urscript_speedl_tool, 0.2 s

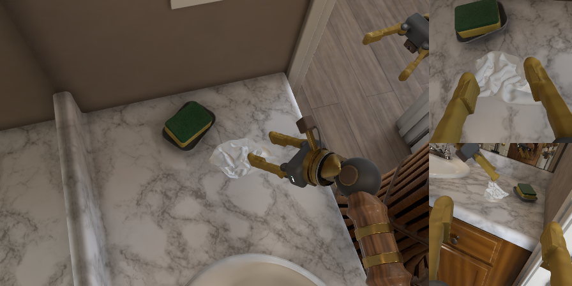R 396 701 538, -83 8 -55, -55 1 84, 100. L 127 742 330, -61 60 51, 67 5 74, 54. Camera 841, 3 91 42, 100 -3 0

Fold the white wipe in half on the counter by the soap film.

speedl(in_tool([0.000, 0.000, 0.000, 0.00, 0.00, 0.00]), a=5) # right
rq_move(0) # right
speedl(in_tool([-0.015, 0.011, 0.015, -0.53, 0.08, 0.49]), a=5) # left
rq_move(133) # left
